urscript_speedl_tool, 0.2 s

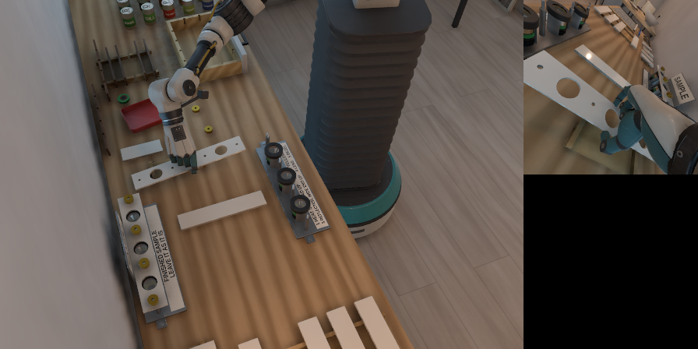R -209 1121 877, 2 100 -4, 37 -4 -93, 34, tips 15 13 113, 15 79 111, 6 45 63, -10 43 56, -22 42 51. Base. Camera 1158, 0 80 60, 100 0 0

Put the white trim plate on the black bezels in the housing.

speedl(in_tool([0.000, 0.000, 0.000, 0.00, 0.00, 0.00]), a=5)
rq_move(205)
set_thumb([0.000, 0.000, 0.000])
set_index([0.000, 0.000, 0.000])
set_middle([0.000, 0.000, 0.000])
set_ring([0.000, 0.000, 0.000])
set_little([0.000, 0.000, 0.000])
set_base([0.000, 0.000, 0.00])
